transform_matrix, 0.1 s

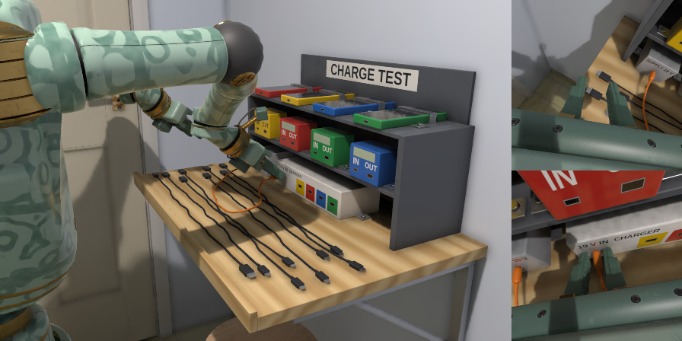R 605 37 38, 76 0 -65, 0 -100 0, 20. L 484 252 104, 73 25 -64, 33 -94 1, 29. Base. Camera 101 -855 372, 43 85 -30, 89 -45 -1
right matrix: 0.646 -0.001 0.763 0.605 -0.002 -1.000 0.000 0.037 0.763 -0.001 -0.647 0.038; gripper: 0.020
left matrix: 0.600 0.332 0.727 0.484 0.219 -0.943 0.250 0.252 0.769 0.009 -0.639 0.104; gripper: 0.029
base: 0.000 0.000 0.000

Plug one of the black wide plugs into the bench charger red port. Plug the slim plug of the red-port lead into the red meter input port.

right matrix: 0.642 -0.002 0.766 0.592 0.001 -1.000 -0.003 0.037 0.766 0.003 -0.642 0.049
left matrix: 0.599 0.341 0.725 0.483 0.224 -0.940 0.256 0.252 0.769 0.009 -0.639 0.104
